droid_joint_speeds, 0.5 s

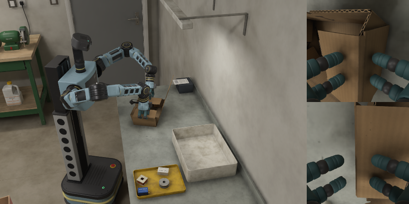R joints 121 24 -124 92 -60 69 144, 491 -94 80, 0 4 -100, 0 100 4, 33, tips 19 -25 109, 19 25 109, -19 25 109, -19 -25 109. L joints 111 57 -117 106 -55 56 125, 463 136 67, 0 -54 -84, 0 84 -54, 36, tips 19 26 110, 19 -26 110, -19 -26 111, -19 26 110. Torso joints 635. Base. Camera 903 -1667 1222, -18 83 -53, 98 20 -2

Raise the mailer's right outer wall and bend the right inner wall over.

[0.11, -0.01, 0.10, 0.04, -0.01, 0.19, -0.34, 0.34, 0.000, -0.029, 0.029, 0.000, 0.049, 0.037, 0.000, 0.051, 0.036, 0.000, -0.030, 0.028, 0.01, 0.01, 0.00, 0.02, -0.01, -0.01, 0.02, 0.68, 0.000, 0.000, 0.000, 0.000, 0.000, 0.000, 0.000, 0.000, 0.000, 0.000, 0.000, 0.000, 0.000, 0.000, 0.000, 0.000]
